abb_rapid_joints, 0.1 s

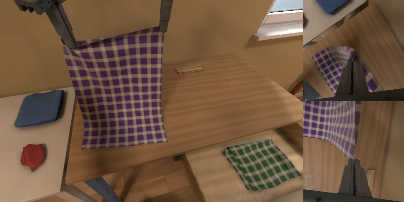R joints 129 25 -101 90 -67 87 -31, 630 -96 1215, 25 4 -97, 96 7 25, 2. L joints 133 37 -106 104 -69 89 135, 582 194 1196, 25 4 -97, 92 -31 22, 2. Torso joints 652. Base. Head -6 46. Camera 136 -8 1379, 69 -7 -72, -10 -100 0
T_ROB_R: MoveAbsJ [128.8,25.1,-101.4,90.4,-67.4,87.3,-31.0], vmax, fine, tool0;
T_ROB_R: g_MoveTo 1.9;
T_ROB_L: MoveAbsJ [133.2,36.8,-105.6,104.1,-68.6,89.0,135.3], vmax, fine, tool0;
T_ROB_L: g_MoveTo 2.0;
Set_torso [652.4];
Set_base [0.0,0.0,0.0];
Set_head [-5.7,45.7];

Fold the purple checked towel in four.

T_ROB_R: MoveAbsJ [126.3,23.7,-102.1,87.1,-69.5,86.0,-32.9], vmax, fine, tool0;
T_ROB_R: g_MoveTo 0.0;
T_ROB_L: MoveAbsJ [130.7,36.2,-106.6,101.7,-71.3,87.4,133.8], vmax, fine, tool0;
T_ROB_L: g_MoveTo 0.0;
